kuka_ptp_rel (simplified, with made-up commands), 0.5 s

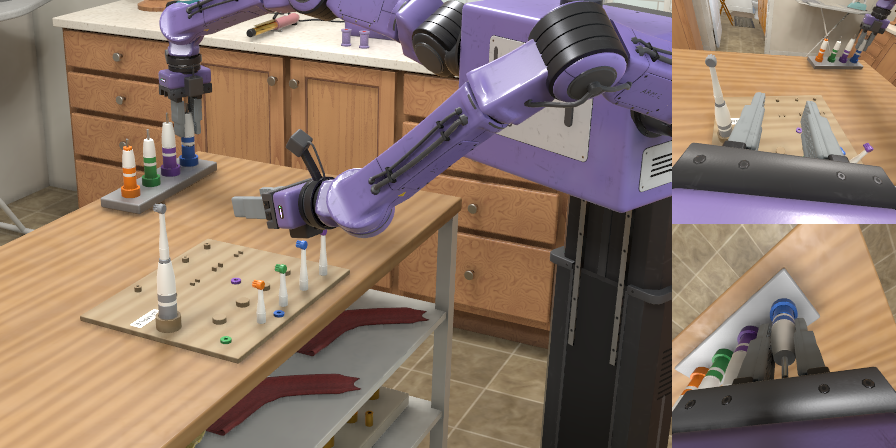R joints 150 74 -40 38 3 -80 -134, 226 -832 97, 0 0 -100, -100 4 0, 25. L joints 116 2 41 92 102 -38 32, 501 -181 197, 14 -96 -25, -99 -14 -1, 42. Torso joints 785. Base. Camera 1300 1019 742, -57 -73 -37, -79 62 0

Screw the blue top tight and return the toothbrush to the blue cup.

R: PTP_REL {A1 -9.61, A2 -2.57, A3 -1.43, A4 -1.05, A5 12.20, A6 0.15, A7 58.98}
R: GRIP(16.3)
L: PTP_REL {A1 -4.65, A2 -4.00, A3 0.17, A4 -5.91, A5 0.18, A6 0.37, A7 -0.56}
